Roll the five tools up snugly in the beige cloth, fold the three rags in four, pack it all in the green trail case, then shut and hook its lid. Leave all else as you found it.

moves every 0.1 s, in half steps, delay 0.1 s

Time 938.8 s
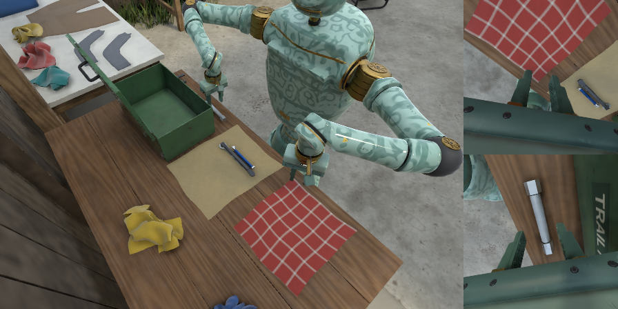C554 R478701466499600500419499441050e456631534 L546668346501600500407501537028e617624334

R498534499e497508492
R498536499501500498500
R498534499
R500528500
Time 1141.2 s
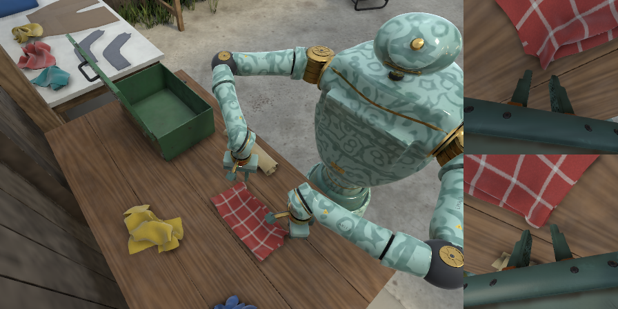C554 R504703369500600500402500518031e492632438 L544703321500600500503500600028e602637279

R482470509500516500500 L514472503500486500500
R486480506500510500500e503484504 L508482502501490498500
R492490503 L504490502
R497496501500502500500 L502496501
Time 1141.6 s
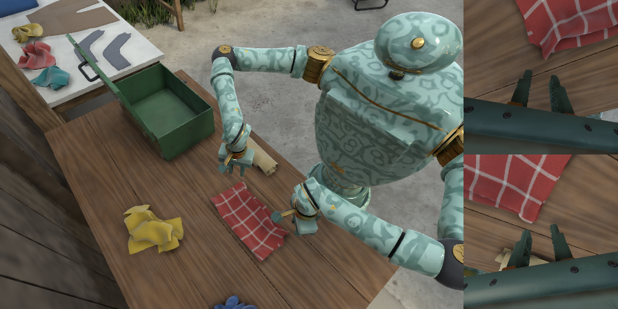C554 R501698371500600500404500527031e492629442 L547698321500600500494500600028e604632278

hold
hold
R485498481500510500525 L495498509500492500528
R468498461500520500500 L489500521499482502500
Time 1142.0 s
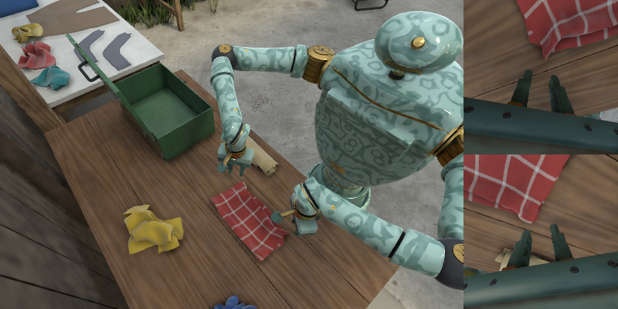C554 R500698370500600500404500529036e492628442 L547698321500600500493500600028e604631278

R458500441502528501500 L481502529499474502500
R455500430501534503500 L477502533498470499500
R464498426499538502500 L475504537500468500500
R475498429497538501500 L473504540500468500500
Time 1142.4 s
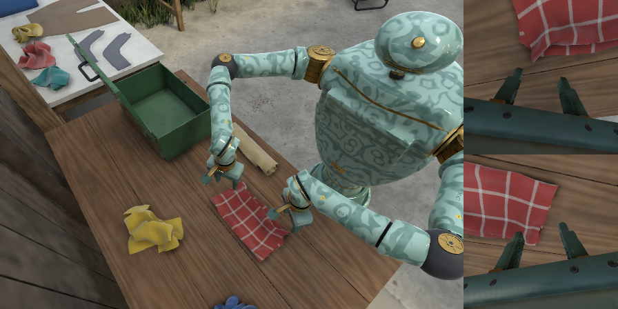C554 R491698357500600501413500549056e492629430 L542698328500600500474500596056e598630282

R491500437499534502500 L471506539499468502500
R505504442499528502500 L469508538499470502500
R516512438499522502500 L467514539499476502500
R524520436499518502500 L464518540500480500500
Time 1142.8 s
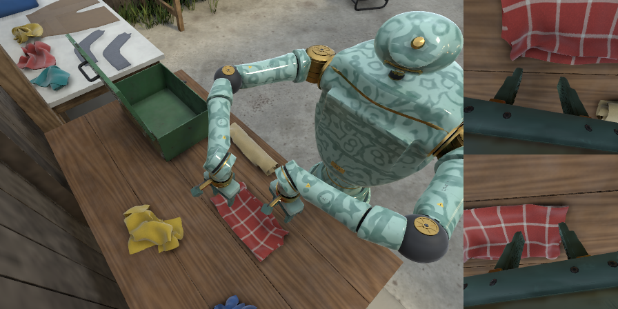C554 R490698344500600501427500568056e495631417 L536700336500600499452501588056e590629289

R533528434499516502500 L462524539500480500500
R538532434499514502500 L461528536499480502500
R537528445497510501500 L467524530501486503500
R529520461497508501500 L478516522501490503500
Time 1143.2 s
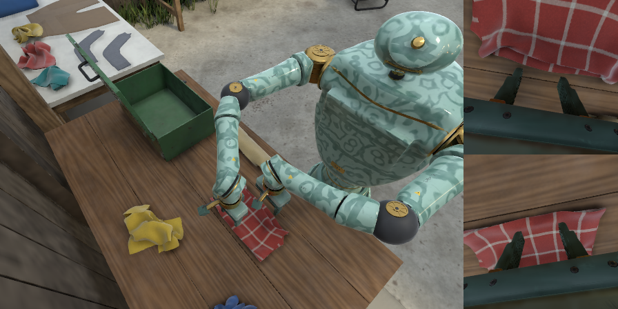C554 R497705330500600501435499576056e500636402 L528706344501600499440501580056e582632299

R516510481 L489508512
hold
R500500500
R500500500500500500500
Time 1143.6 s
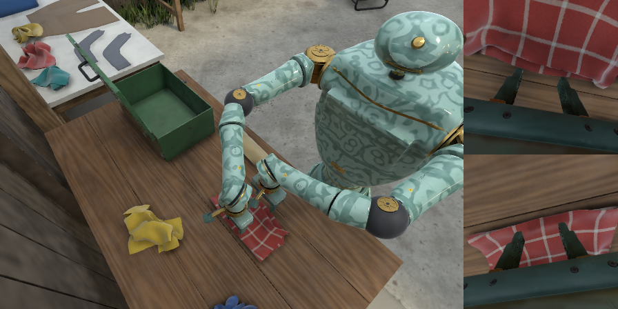C554 R500707326500600500437500578056e503638397 L525707346500600500437500578056e580634302

hold
hold
R499506502 L502506501
R499514502 L501512503
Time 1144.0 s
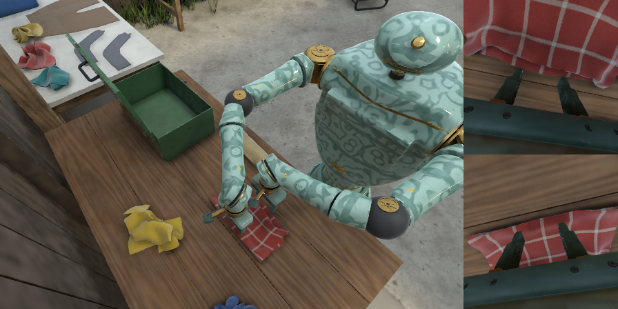C554 R500707326500600500437500578056e503638397 L525707346500600500438500578056e580634302

R500518500 L501516503
R498518499 L501516503
R497518501 L502516501
R499516502 L502514501
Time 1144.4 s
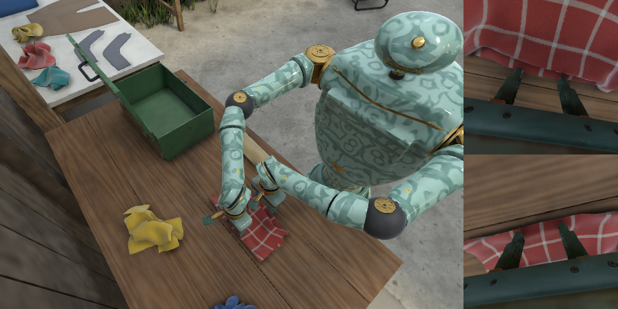C554 R499711326500600500437500578056e504640397 L525711347500600500438500578056e580636303

R500510500 L502508501
hold
hold
R502498501
L500500500501500498500
